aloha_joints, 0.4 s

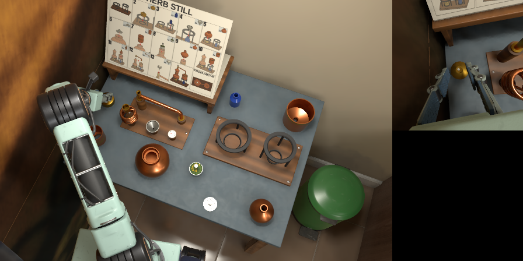R joints -31 60 5 95 -93 23 -55, 594 279 85, 53 -5 -85, -9 -100 0, 42. Torso joints 417. Base. Camera -2 -159 1416, 36 6 -93, 16 -99 0
[-0.548, 1.044, 0.083, 1.656, -1.616, 0.403, -0.956, 0.30, 0.417, 0.000, 0.000, 0.000]

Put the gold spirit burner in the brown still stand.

[-0.546, 1.056, 0.080, 1.645, -1.619, 0.400, -0.956, 0.28, 0.417, 0.000, 0.000, 0.000]
